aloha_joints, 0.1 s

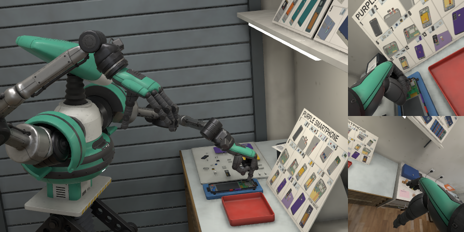R joints 20 118 20 94 -65 83 -167, 415 -413 1301, 0 0 -100, 100 0 0, 96, tips 15 -12 123, 21 106 124, 4 106 125, -13 107 122, -28 104 102. L joints 58 56 -60 113 31 -83 75, 537 241 901, 6 1 -100, -92 -39 -6, 0, tips 22 -45 81, 17 -48 124, 6 -44 75, -10 -40 66, -22 -39 60. Torso joints 255. Base. Camera 797 -1554 1650, -26 93 -27, 96 25 -9
[1.010, 0.977, -1.046, 1.978, 0.547, -1.450, 1.309, 0.00, 0.022, -0.045, 0.081, 0.017, -0.048, 0.124, 0.006, -0.044, 0.075, -0.010, -0.040, 0.066, -0.022, -0.039, 0.060, 0.349, 2.053, 0.357, 1.639, -1.134, 1.456, -2.915, 1.00, 0.015, -0.012, 0.123, 0.021, 0.106, 0.124, 0.004, 0.106, 0.125, -0.013, 0.107, 0.122, -0.028, 0.104, 0.102, 0.255, 0.000, 0.000, 0.000]

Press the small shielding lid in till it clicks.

[1.017, 0.965, -1.046, 1.934, 0.582, -1.414, 1.248, 0.00, 0.021, -0.044, 0.080, 0.017, -0.047, 0.124, 0.006, -0.044, 0.075, -0.010, -0.040, 0.066, -0.022, -0.039, 0.060, 0.349, 2.054, 0.358, 1.639, -1.134, 1.455, -2.915, 1.00, 0.015, -0.012, 0.123, 0.021, 0.106, 0.124, 0.004, 0.106, 0.125, -0.013, 0.107, 0.122, -0.028, 0.104, 0.102, 0.255, 0.000, 0.000, 0.000]
